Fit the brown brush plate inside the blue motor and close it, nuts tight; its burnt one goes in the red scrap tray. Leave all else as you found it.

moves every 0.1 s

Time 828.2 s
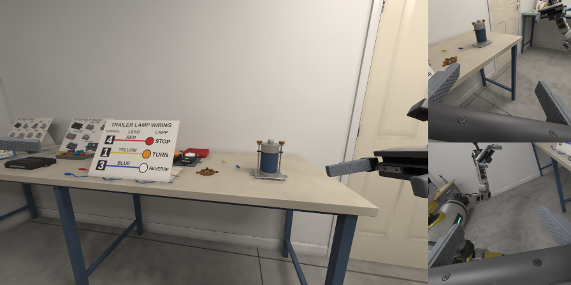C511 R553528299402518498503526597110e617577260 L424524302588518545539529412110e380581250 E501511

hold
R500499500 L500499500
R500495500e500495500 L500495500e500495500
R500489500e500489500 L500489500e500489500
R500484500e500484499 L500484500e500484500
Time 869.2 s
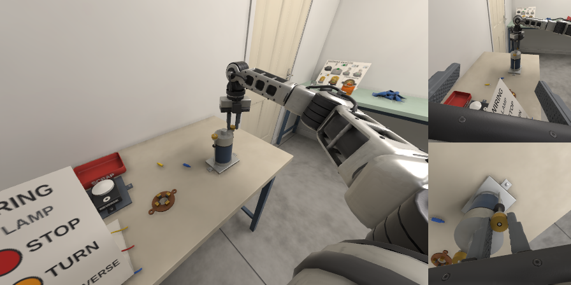C535 R520577382500600500598500520023e567535329 L398508255554518582577529443110e385565188 E471536

R500498500500441500500
R499498500500441500500
R499498500500441500500e501495500
R499498500500440500500
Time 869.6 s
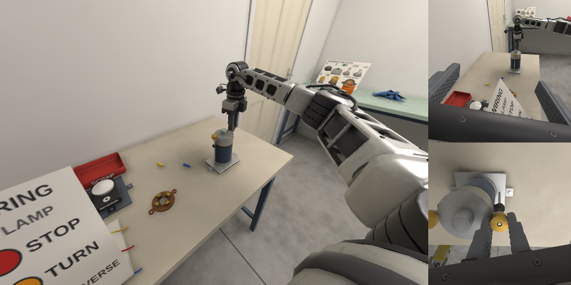C535 R520577382500600500548500588023e567534329 L398508255554518582577529443110e385565188 E471536

R499498500500440501500
R499498500500441501500
R499498500500441500500
R499498500500441500500
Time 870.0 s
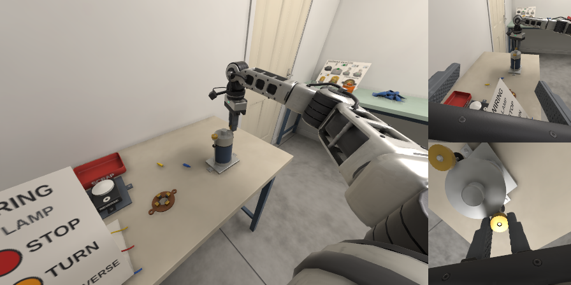C535 R520577382500600500464500593023e567534329 L398509255554518582577529443110e385565188 E471536

R499497500500441501500
R499497500500441501500
R499497500500440500500
R499497500500440500500
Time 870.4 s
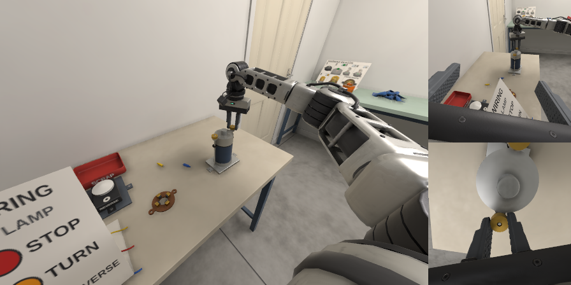C535 R520577382500600500405500532023e567534329 L398509255554518582577529443110e385565188 E471536

R499497500500441501500
R500498500500441500500
R500500500500454500500
R500501500500477500500
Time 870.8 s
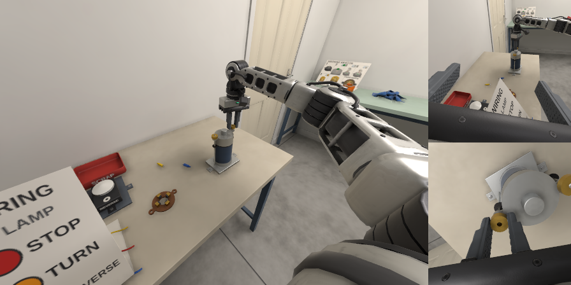C535 R520577382500600500411500454023e567533329 L398509255554518582577529443110e385565188 E471536

hold
hold
hold
R500493500
R501486499500502500500
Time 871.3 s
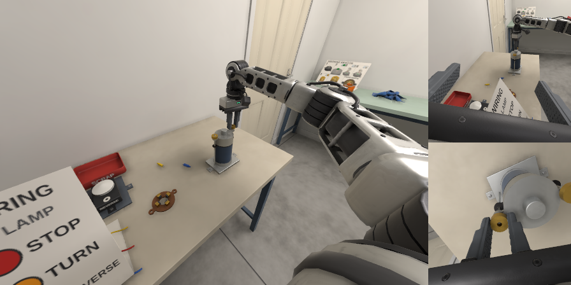C535 R520576382500600500414500449023e567533329 L398509255554518582577529443110e385565188 E471536

R506484498500510500500
R513487497500522500500
R521491495500536500500
R526497493500546500500
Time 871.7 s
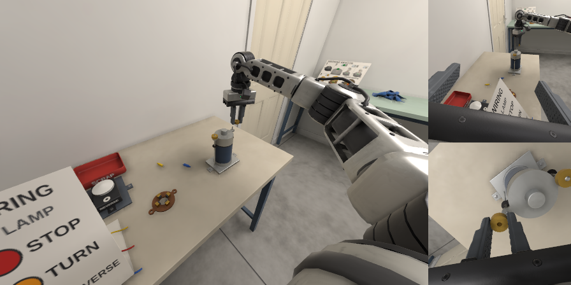C535 R525570381500600500402500478023e571531328 L398509255554518582577529443110e385565188 E471536

R527502493500551500500
R525505494499553500500
R520510495499553500500e517503492
R516515496500553500500e516503492
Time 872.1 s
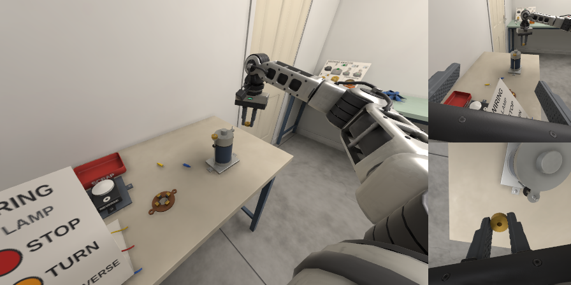C535 R535572378500600500415500552023e580533324 L398509255554518582577529443110e385565188 E471536

R513518497500553500500
R510521497500553500500
R507525498500553500500
R505527499500553500500
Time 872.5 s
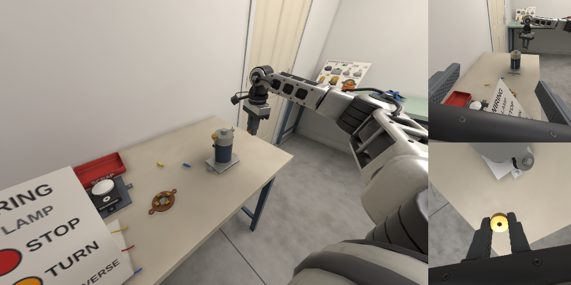C535 R540581377500600500476500597023e585535322 L398508255554518582577529443110e385565188 E471536

R503529500500553500500
R502530500500553500500
R502531499500553500500
R502533499500551500500
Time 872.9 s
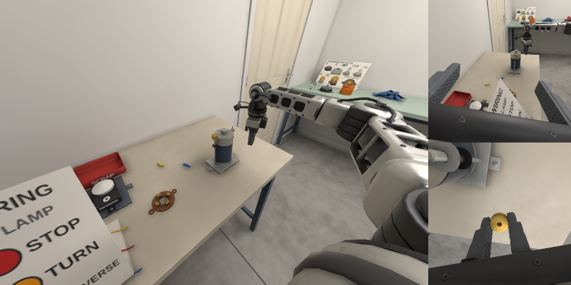C535 R541594377500600500552500586023e586540321 L398508255554518582577529443110e385565188 E471536

R502539500500544500500
R501544500500534500500e498511499
R500540500501519500500e497510500
R500531499e497508501
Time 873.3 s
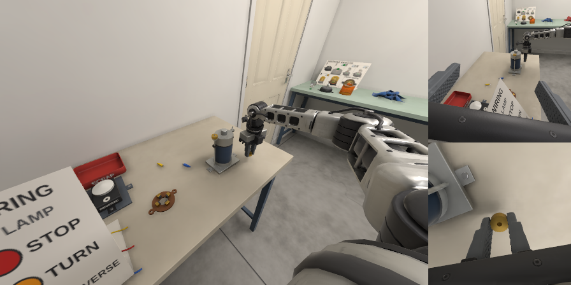C535 R541612377500600500586500551023e585545321 L398509255554518582577529443110e385565188 E471536

R500521500
R500513500500500500500
R500507500
hold
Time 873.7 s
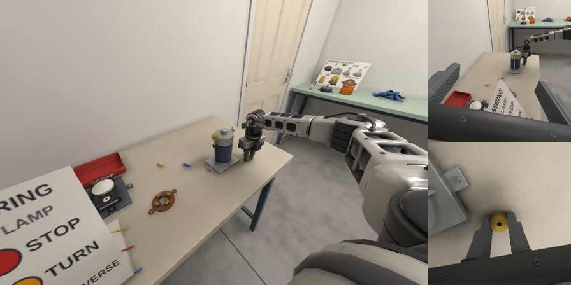C535 R542618377500600500587500550023e584547321 L398508255554518582577529443110e385565188 E471536

hold
R500500500500500500514
hold
hold
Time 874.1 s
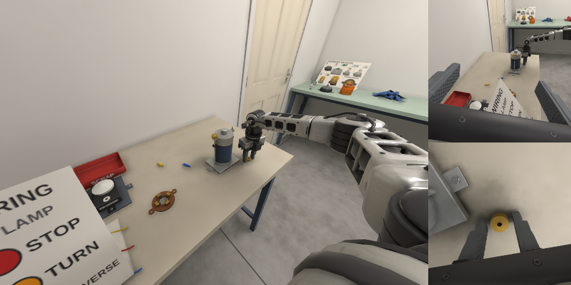C535 R542618377500600500587500550037e584547321 L398508255554518582577529443110e385565188 E471536

hold
R500494500
R500484500
R500471500500502500500
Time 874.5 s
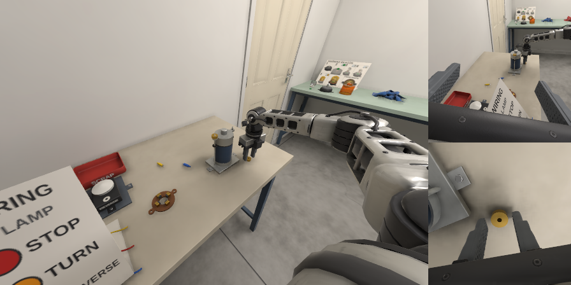C535 R542614377500600500587500550037e585546321 L398508255554518582577529443110e385565188 E471536

R499459500500504500500
R498452500500513500500
R496450499500526500500
R495450498499537500500
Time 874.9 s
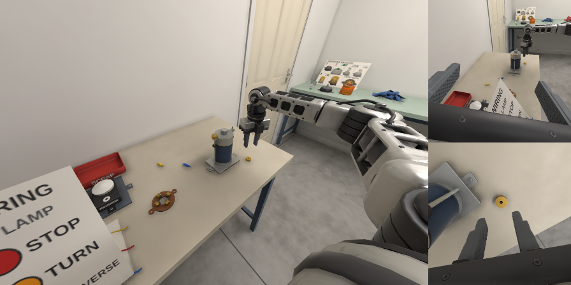C535 R540593376500600501597500524037e587540320 L398508255554518582577529443110e385565188 E471536

R493450498499543500500
R489454497500546500500
R482460495500548500500
R474468493500550500500
